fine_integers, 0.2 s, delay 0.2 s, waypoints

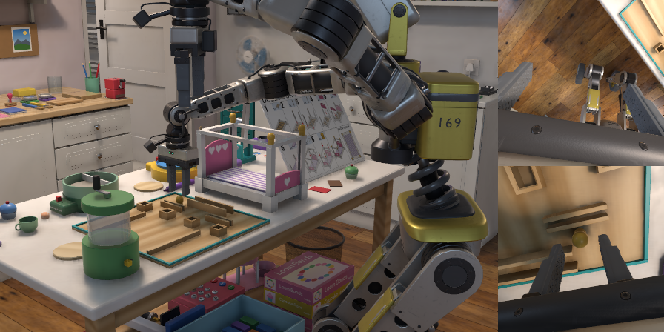R 573 -217 56, 0 0 -100, 84 -55 0, 42. L 427 283 400, 0 0 -100, 0 -100 0, 110. Base. Camera 199 1369 580, 11 -96 -27, -99 -11 0
57310,-21724,5633,27610,14971,-26,4160,42681,28264,40013,31411,3,6,11000,0,0,0

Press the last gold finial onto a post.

57259,-21738,3884,27620,14889,-39,4160,42678,28265,40008,31410,5,3,11000,-49,2,-4
